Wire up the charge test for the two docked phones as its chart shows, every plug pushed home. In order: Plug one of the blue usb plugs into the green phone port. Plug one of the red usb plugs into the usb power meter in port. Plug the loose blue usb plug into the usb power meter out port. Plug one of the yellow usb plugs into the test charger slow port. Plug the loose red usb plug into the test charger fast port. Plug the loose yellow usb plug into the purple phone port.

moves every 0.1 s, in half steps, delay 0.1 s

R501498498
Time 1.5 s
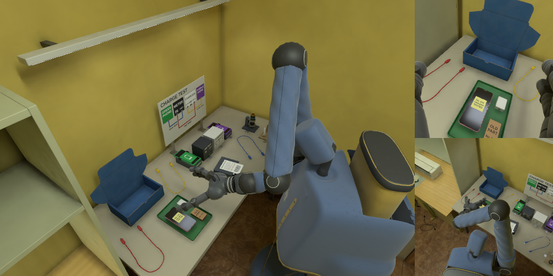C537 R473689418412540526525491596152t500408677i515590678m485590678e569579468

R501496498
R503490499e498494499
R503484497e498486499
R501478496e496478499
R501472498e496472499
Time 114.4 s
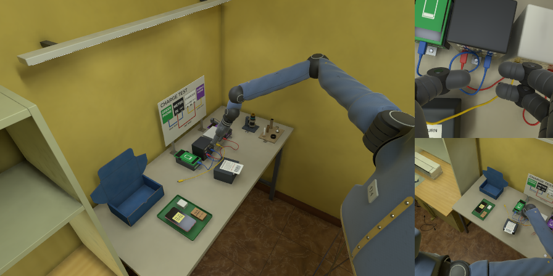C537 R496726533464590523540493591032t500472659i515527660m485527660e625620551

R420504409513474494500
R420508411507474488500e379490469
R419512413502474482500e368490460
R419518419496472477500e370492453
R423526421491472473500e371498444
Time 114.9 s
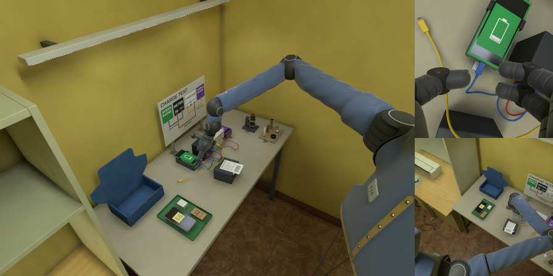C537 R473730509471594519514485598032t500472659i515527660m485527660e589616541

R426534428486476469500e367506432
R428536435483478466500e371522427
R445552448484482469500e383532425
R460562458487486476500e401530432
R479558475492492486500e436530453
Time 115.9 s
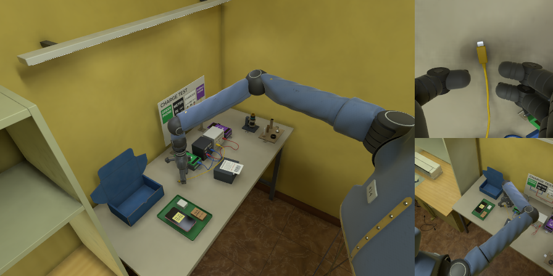C537 R456750491500600500490500599032t500472659i515527660m485527660e553624518

hold
hold
R503502499500496500500t500503500i500499500
R503510499500490500500t500505499i500498499m500498499
R503520499500486500500t500504500i500496500m500497500
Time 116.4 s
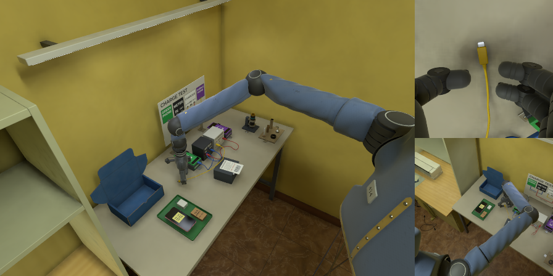C537 R456752491500600500486500599030t500474658i515526660m485526660e553624518

R501524498500488500500t500501500i500499500m500499500
R501520498t500501499i500498499m500498499
R503512499500498500500t500500501i500498500m500498500
R504504499t500499500m500499500
Rt500501500i500498500m500498500
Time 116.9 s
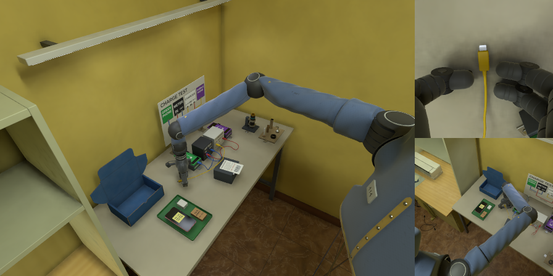C537 R456757491500600500480500598025t500476659i515523660m485523660e552627517

Rt500500499i500499500m500500501
Rt500502499i500499499m500498500
R501498498t500504500i500495500m500496500
Rt500504501m500495500
Rm500495500
Rt500503500i500495500m500495500
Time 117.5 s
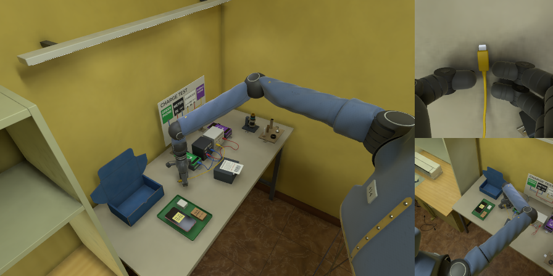C537 R456757491500600500480500598016t500480658i515518660m485518660e552627517

Rt500503500i500495500m500495500
Rt500503500i500495500m500495500
Rt500504500i500495500m500495500
Rt500504500i500495500m500495500
Rt500504500i500495500m500495500
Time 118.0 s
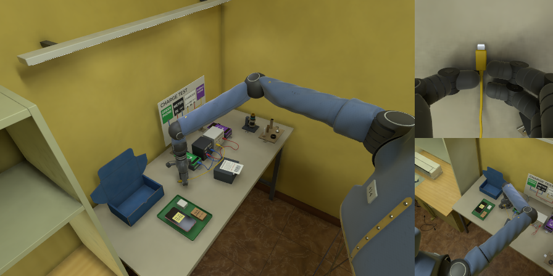C537 R456757492500600500480500598004t500485659i515511660m485511660e552627517

Rt500504500i500501500m500495500
Rt500501499i500498499m500499500
Rt500503498i500496498m500498499
R501496498t500503498
R501490498
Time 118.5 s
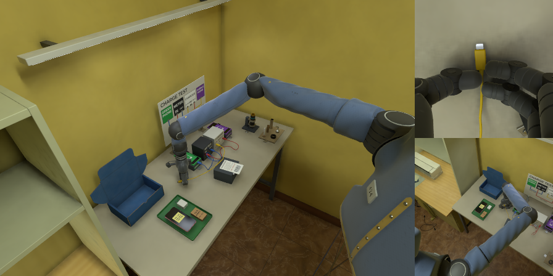C537 R456757492500600500480500598000t500487658i515510660m485508660e552627517

R503482497
R503474497
R501468498
R501470498
R501476498
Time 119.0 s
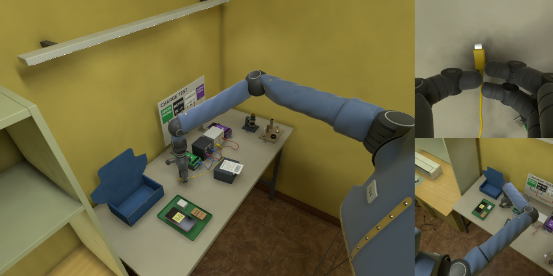C537 R456751492500600500480500598000t500487659i515510660m485507660e553624518

R501486498
R501494496
hold
hold
R507488498501502503500
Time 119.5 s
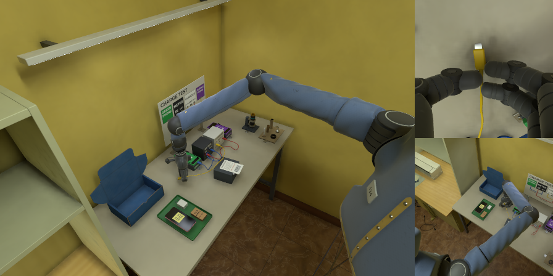C537 R456750491500600500480500598000t500487659i515510660m485507660e553623518

R515480499502502505500
R527466501504504508500
R539454504504508512500
R552436504506512517500
R564426506508514520500
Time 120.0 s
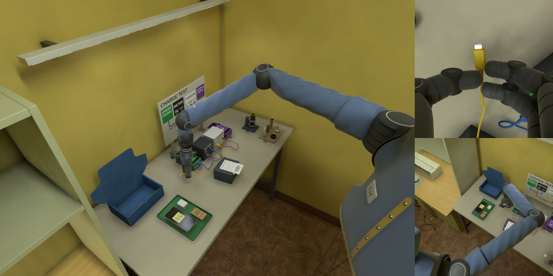C537 R464740493490599505487494599000t500487659i515510660m485507660e567618528

R573420510510514521500
R580420514510516521500
R582430521508518520500
R586444532505520517500e608492544
R591458542504520512500e608494537
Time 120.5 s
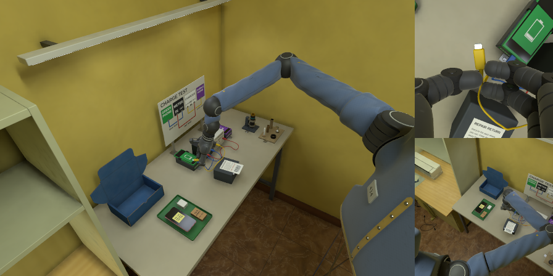C537 R485721499472595515505486599000t500487659i515510660m485507660e596613543

R595470550503522510500e607504533
R596484558502522505500
R596492565503522503500
R597500567501524503500
R592500570499524502500
